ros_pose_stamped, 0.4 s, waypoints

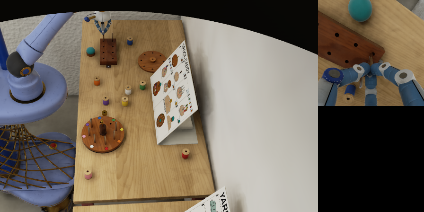R 391 439 107, 0 1 -100, -3 100 1, 2, tips 0 -10 146, 6 4 146, -9 5 146. Base. Camera 482 -1202 1512, 10 62 -78, 100 -7 7
pose: {position: {x: 0.3906, y: 0.4392, z: 0.1071}, orientation: {x: 0.014, y: -1.000, z: -0.003, w: 0.002}}
gripper: {position: 0.0025}
thumb: {thumb_x: 0.0000, thumb_y: -0.0102, thumb_z: 0.1461}
index: {index_x: 0.0065, index_y: 0.0038, index_z: 0.1464}
middle: {middle_x: -0.0088, middle_y: 0.0049, middle_z: 0.1463}
base: {forward: 0.0000, left: 0.0000, turn_left: 0.000}

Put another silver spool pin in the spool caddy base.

pose: {position: {x: 0.4051, y: 0.3719, z: 0.1232}, orientation: {x: 0.010, y: -1.000, z: -0.003, w: 0.002}}
gripper: {position: 0.0000}
thumb: {thumb_x: 0.0000, thumb_y: -0.0003, thumb_z: 0.1410}
index: {index_x: -0.0065, index_y: -0.0044, index_z: 0.1374}
middle: {middle_x: 0.0045, middle_y: -0.0027, middle_z: 0.1381}
base: {forward: 0.0001, left: 0.0000, turn_left: 0.000}
